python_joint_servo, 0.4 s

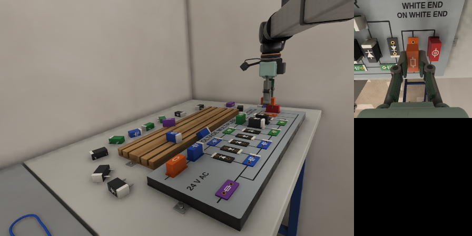R joints 61 86 209 209 0 -86 -61, 481 -765 81, 0 0 -100, 1 -100 0, 19. Torso joints 702. Base. Camera 279 -12 256, 63 -72 -30, -77 -63 -9
arm.servo_j([1.058, 1.505, 0.209, 0.209, 0.001, -1.502, -1.067])
arm.gripper.move(0.019)
torso.move(0.702)
base.move(0.000, 0.000, 0.000)

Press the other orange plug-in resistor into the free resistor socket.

arm.servo_j([1.064, 1.484, 0.210, 0.210, -0.003, -1.484, -1.068])
arm.gripper.move(0.000)
